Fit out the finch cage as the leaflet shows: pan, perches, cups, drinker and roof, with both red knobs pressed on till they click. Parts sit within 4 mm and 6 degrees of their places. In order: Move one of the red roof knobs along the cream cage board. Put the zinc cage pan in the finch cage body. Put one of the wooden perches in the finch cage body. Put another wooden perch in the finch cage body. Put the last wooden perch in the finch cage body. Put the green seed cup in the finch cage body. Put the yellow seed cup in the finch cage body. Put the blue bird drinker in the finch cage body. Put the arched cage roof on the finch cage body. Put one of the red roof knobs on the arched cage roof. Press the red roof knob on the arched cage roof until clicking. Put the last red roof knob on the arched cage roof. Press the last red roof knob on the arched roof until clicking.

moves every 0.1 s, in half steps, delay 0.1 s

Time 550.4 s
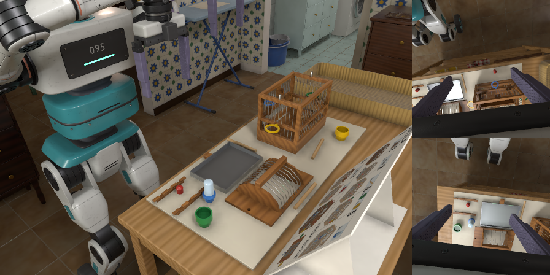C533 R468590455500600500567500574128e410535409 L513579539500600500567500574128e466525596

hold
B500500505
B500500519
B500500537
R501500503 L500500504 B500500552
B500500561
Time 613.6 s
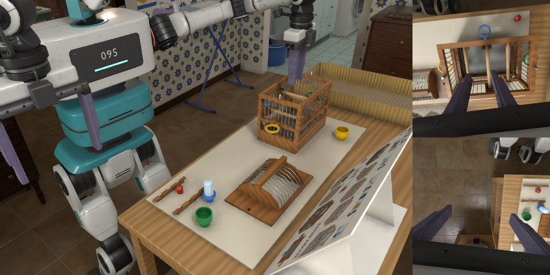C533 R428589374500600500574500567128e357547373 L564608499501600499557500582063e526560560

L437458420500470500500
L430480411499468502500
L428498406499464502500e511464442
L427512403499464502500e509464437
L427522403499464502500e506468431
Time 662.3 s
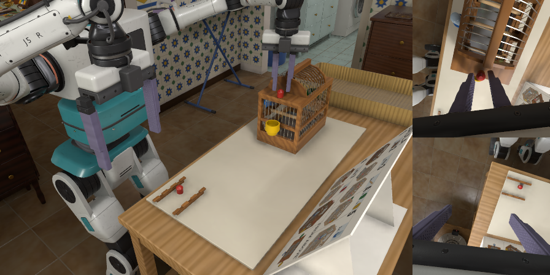C533 R458589384500600500554500584128e390547365 L551610485499600500596501473030e521553553

hold
hold
L500500500500500500470
hold
hold
hold
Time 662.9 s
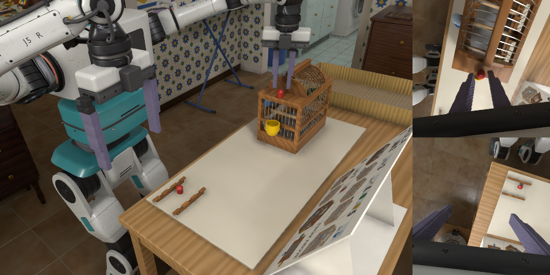C533 R458589384500600500554500584128e390547365 L551609485499600500596501473009e521553553

hold
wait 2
L500504500
L500508500
L500514500
L500520500
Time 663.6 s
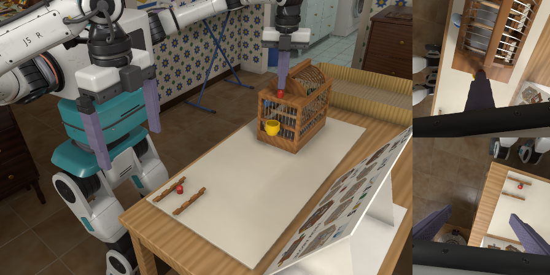C533 R458589384500600500554500584128e390547365 L552610485499600500596501473000e522553553

L500522500e500504504
L498526499500500500500e500504504
L500532500e501506503
L500534500
hold
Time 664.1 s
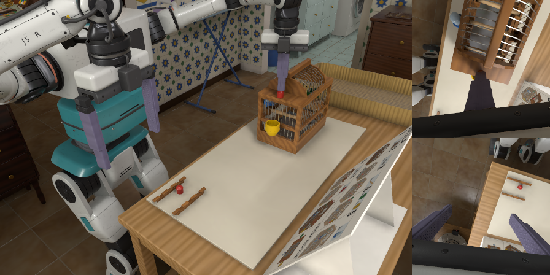C533 R458589384500600500554500584128e390547365 L552611485501600499596499473000e521553554

hold
L500526500
L498514499
L490498494501496503500
L476480484500492500540
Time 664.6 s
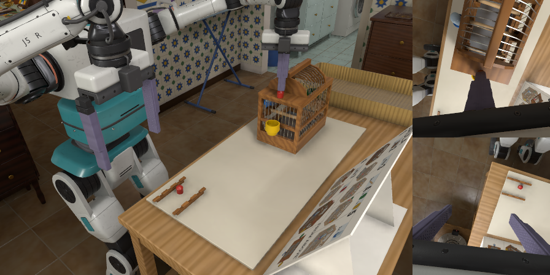C533 R458589384500600500554500584128e390547365 L550610485499600500597501475000e521553553

L457472472500484500500
L442480461500478500500
L427506451500472500500
L415526444500466500500e500488468
L409544441500464500500e501492461
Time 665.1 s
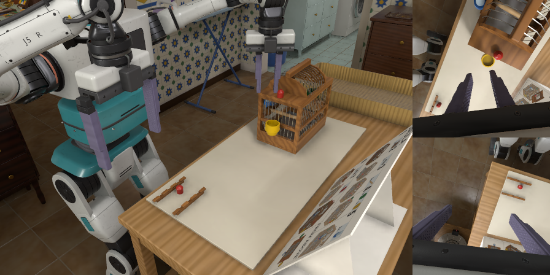C533 R458589384500600500554500584128e390547365 L534609474500600500600500497040e521549547

L409554441499464502500e503498451
L409560441499464502500
L409560441499464502500
L409562441499464502500
L409562441500464500500e493508422
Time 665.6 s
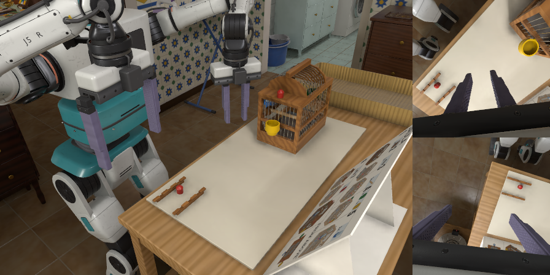C533 R458589384500600500554500584128e390547365 L509625458500600501595500530040e522550531

L412560440500464500500e486506417
L411560442497464501500e482510417
L411562442497462501500
L411562442500464500500
L414558441500466500500
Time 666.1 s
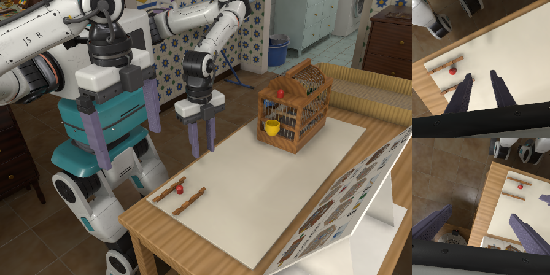C533 R458589384500600500554500584128e390547365 L483644440500600501578499562040e516554506

L420552446497468501500
L440540462497476501500
L464526477497484501500e478508465
L485512490e489500485
L495502496e497500497
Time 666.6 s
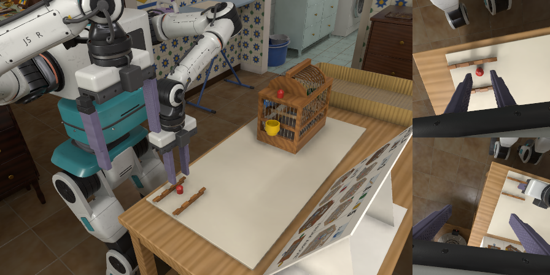C533 R458589384500600500554500584128e390547365 L471652432500600500567500574040e508559492

hold
hold
L502504501
L503512499
L501524498501500498500
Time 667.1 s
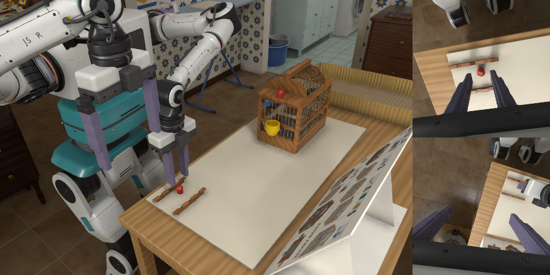C533 R458589384500600500554500584128e390547365 L471653432499600500567501574040e509560493

L501534498
L501538498
L501538498
L500528500
L500516500500500500460
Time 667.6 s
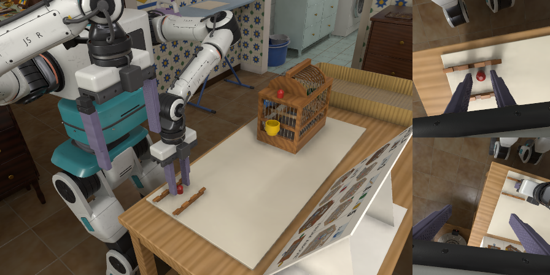C533 R458589384500600500554500584128e390547365 L471662432500600500567500574040e508565490

L500506500
hold
hold
hold
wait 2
L505488504500498500500
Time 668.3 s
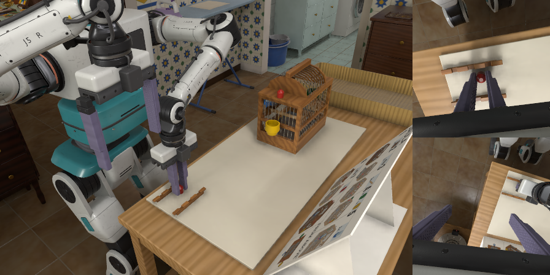C533 R458589384500600500554500584128e390547365 L471663432500600500567500574020e508565490

L511470509500496500500
L525444519500492500500
L539424531500490500500e525448551
L555420546500486500500e530444569
L566422555502482501500e533452583
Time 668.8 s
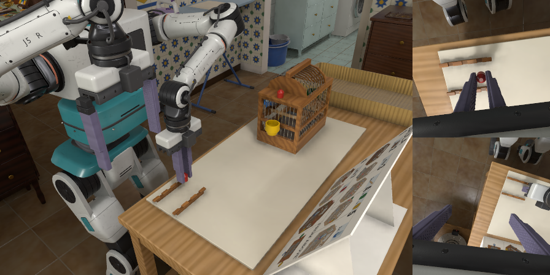C533 R458589384500600500554500584128e390547365 L480647439500600499561500579020e514555502

L575426561502478501500e530458590
L578428564502476501500e524464594
L578428564502478501500e517468596
L579428565503478499500
L579428565503478499500
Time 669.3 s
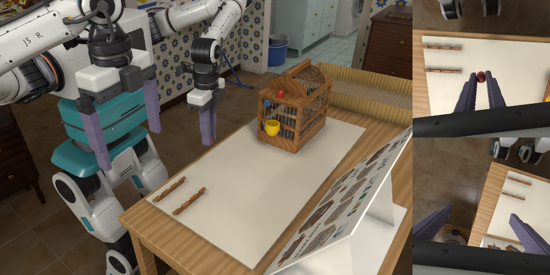C533 R458589384500600500554500584128e390547365 L499629454500600499545501589020e519546528

L579430565501478498500
L580430563500476500500
L580428563502476501500e489482569
L580428563503478499500
L578428564503478499500
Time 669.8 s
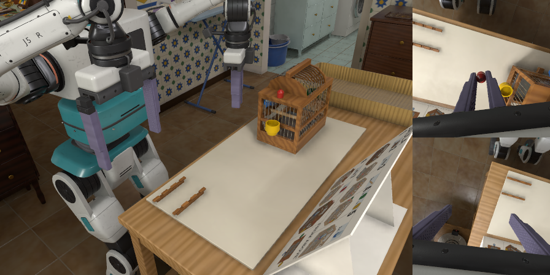C533 R458589384500600500554500584128e390547365 L520609472499600499524501597020e518542549

L579428565501476498500
L580430563501476498500
L580434563503478499500e487488527
L581440566503478499500e488486519
L586452570501476498500e493494517
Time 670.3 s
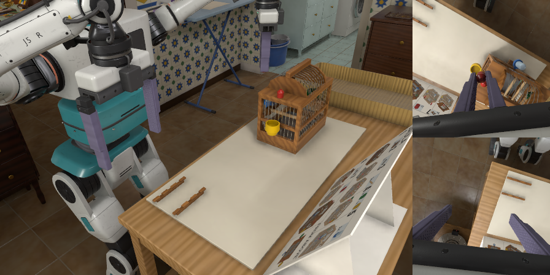C533 R458589384500600500554500584128e390547365 L544589491500600500501500600020e515540558

L590466571501474498500e498500510
L593480574501474498500e501502503
L595492575503472499500e505506493
L596500576503472499500e506506485
L595510573501474498500e509508478
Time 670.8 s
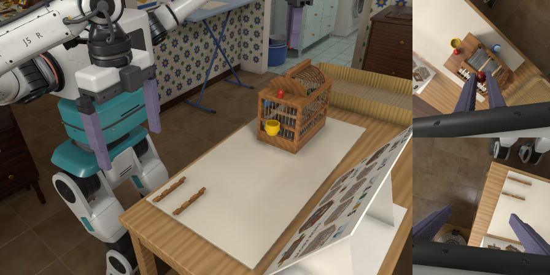C533 R458589384500600500554500584128e390547365 L566583510499600500478500598020e515541558

L586528565502476496500e513516479
L572546555502480496500e516524483
L555566540502486496500e515530495
L540578529503490499500e512534503
L524568516501494498500
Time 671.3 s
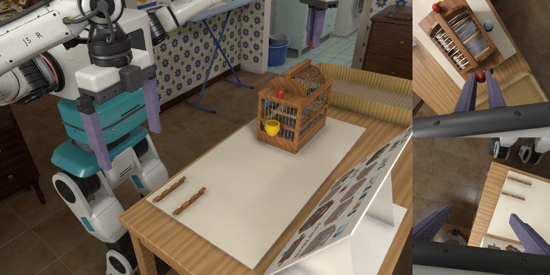C533 R458589384500600500554500584128e390547365 L586597526499600500460500592020e519547555

L510548506
L502524501
hold
hold
hold
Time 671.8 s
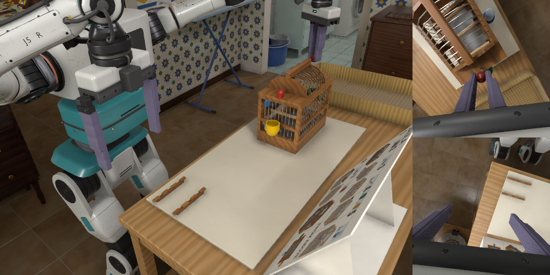C533 R458589384500600500554500584128e390547365 L587603527500600500459500591020e520550557

L500504500
L499510502502498501500
L497528501
L497542501
L499544502
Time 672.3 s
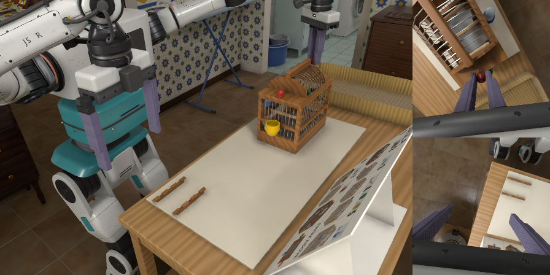C533 R458589384500600500554500584128e390547365 L587609527500600501458499591020e520552559

L500540500
L501526498
L501514498499500502510
L500506500
hold
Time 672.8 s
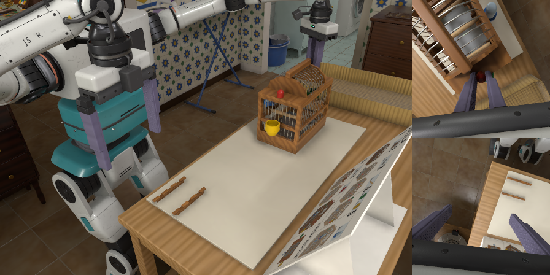C533 R458589384500600500554500584128e390547365 L587615527499600500458499591020e520555560

hold
hold
hold
L500498500
L500492500
L500486500
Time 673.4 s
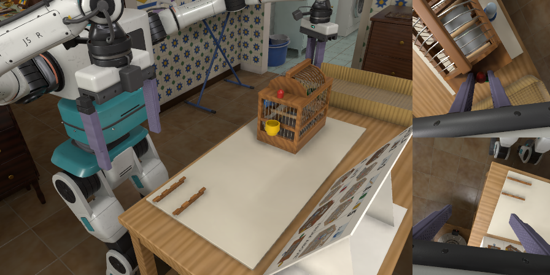C533 R458589384500600500554500584128e390547365 L587615527499600500458499591030e520555560

L500478500
L500470500
L500474500
L500484500
L500492500
